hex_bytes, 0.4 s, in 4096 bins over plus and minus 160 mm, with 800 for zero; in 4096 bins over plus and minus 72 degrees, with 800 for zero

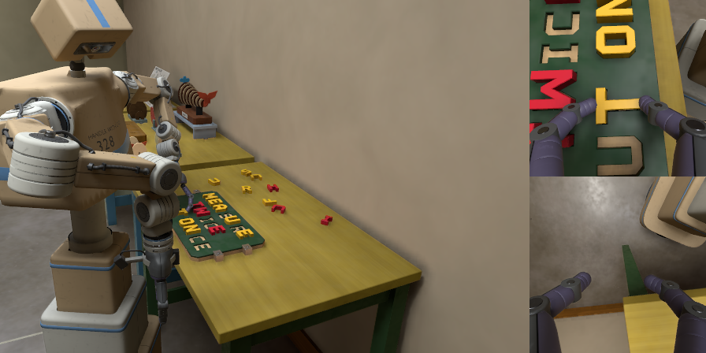R -193 599 756, 0 100 0, -30 0 95, 59, tips 0 -38 146, 0 37 146. L -277 686 1406, 25 82 -51, -89 -1 -46, 44, tips 0 31 146, 0 -30 146. Base. Camera 701, 2 36 93, 100 -5 0

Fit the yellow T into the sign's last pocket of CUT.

80080080080080080087B8008008008008008008298007B38008008009028008B581780073181E800800800
